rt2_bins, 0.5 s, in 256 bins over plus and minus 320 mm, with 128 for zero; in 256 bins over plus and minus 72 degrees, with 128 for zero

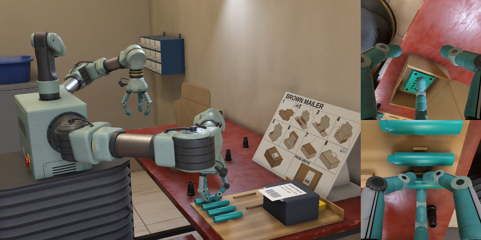R 418 -306 28, 0 0 -100, -81 59 0, 17, tips 0 -17 145, 13 4 143, -16 10 145. L 439 310 170, 0 0 -100, 55 83 0, 67, tips 0 41 144, 36 -20 144, -36 -20 144. Base. Camera -209 -1326 604, 44 86 -26, 88 -47 -3

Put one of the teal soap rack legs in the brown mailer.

0 128 128 138 128 128 128 234 128 127 129 129 129 129 126 129 129 128 128 128 128 128 128 136 128 128 128 128 128 128 128 128 128 128 128 128
